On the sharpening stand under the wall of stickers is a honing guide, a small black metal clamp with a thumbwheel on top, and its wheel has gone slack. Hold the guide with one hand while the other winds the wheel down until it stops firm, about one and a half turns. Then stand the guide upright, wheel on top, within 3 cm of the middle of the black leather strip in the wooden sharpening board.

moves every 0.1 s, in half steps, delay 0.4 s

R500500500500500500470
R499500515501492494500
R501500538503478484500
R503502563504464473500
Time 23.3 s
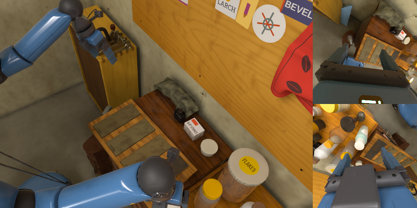C553 R513678300514599509403512520094e430648284 L457669432533594505576477439094e376644389

R505502585501454465500
R507498599498446459500
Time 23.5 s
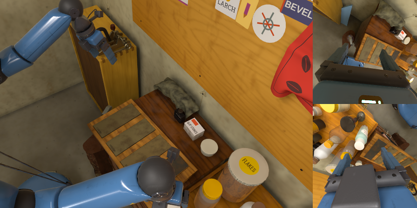C553 R513678300514599510403512519094e430648284 L457669432533594505576477439094e376644389

R511496605494442457500
R514496609490440457500
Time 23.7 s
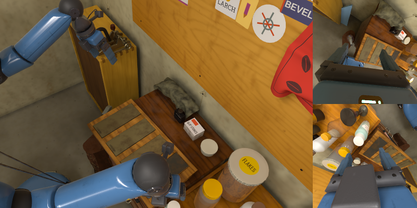C553 R513678306520597513402519509076e428648284 L457669432532594505576477439094e376644389

R518494613484440455500
R519492616480440455500
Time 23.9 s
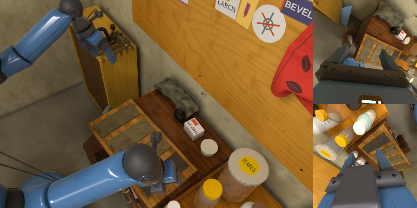C553 R514679316531593517406533491064e424649285 L457669432533594505576477439094e376644389

R521490617475440455500
R524490616472440457500
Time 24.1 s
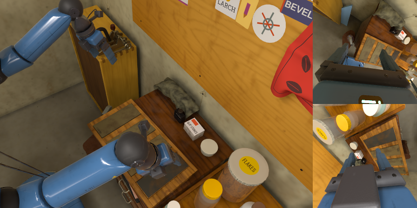C553 R515678327541588523417547470064e420650286 L457669432533594505576477439094e376644389

R524488616468442460500
R525488617466444461500
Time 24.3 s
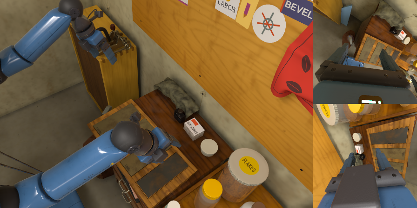C553 R517678340550582527435557449064e419650287 L457669432533594505576477439094e376644389

R526488615462444464500
R525488614459444465500
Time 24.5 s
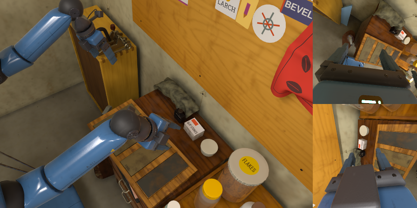C553 R519677353557576531459559431064e420649290 L457669432533594505576477439094e376644389

R525488614458444468500
R511498601460448472500
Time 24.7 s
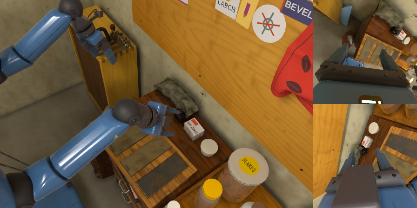C553 R522675365561572535483554418064e424648294 L457669432533594505576477439094e376644389

R489514577465454476500
R477528547470462483500
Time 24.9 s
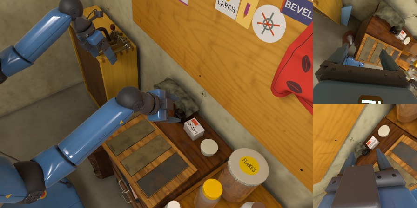C553 R525674378563569537508542409064e428646301 L457669432533594505576477439094e376644389

R481532520477470489500
R488526503486482493500
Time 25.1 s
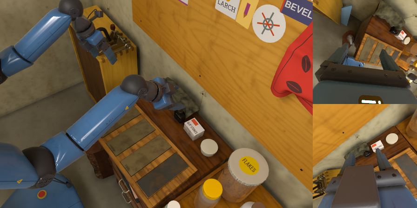C553 R527673390563567539531525408064e434642308 L457669432533594505576477439094e376644389

hold
R500502500500498500500
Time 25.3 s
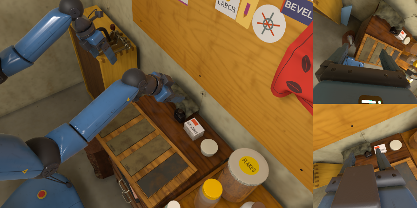C553 R525676398562567541548510413064e436640313 L457669432532594505576477439094e376644389

hold
hold
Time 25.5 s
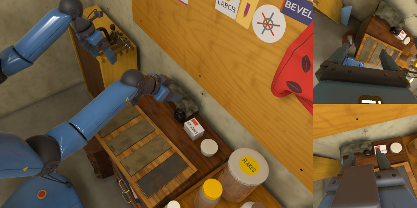C553 R523680399560568542556501417064e436639314 L457669432533594505576477439094e376644389

R498502499 L498502499
R498512499e500514500 L498512499e500514500
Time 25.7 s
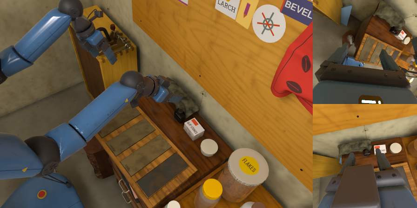C553 R523680399560568542557500418064e435640314 L457669432533594505576477439094e376644389

R500526500e500528500 L500524500e500528500
R500536500e500538500 L500536500e502538501
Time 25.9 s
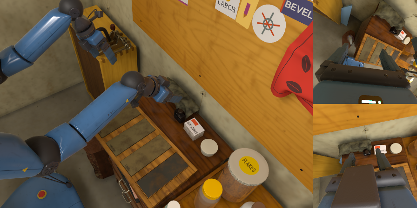C553 R523680399560568542558500418064e435639314 L457669432533594505576477439094e376644389

R502544501e500540500 L502544501e498542499
R500552500e500542500 L500552500e496544498
